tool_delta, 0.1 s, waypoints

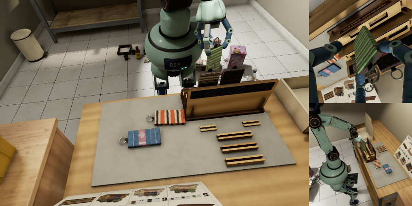R 168 381 560, 11 95 -28, 56 -29 -78, 68, tips 0 -42 146, 37 21 147, -37 21 147. Base. Camera 612, -6 76 64, 100 8 0

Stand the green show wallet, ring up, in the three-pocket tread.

R533522497498493516484t500500500i495499499m505500499 B500500500
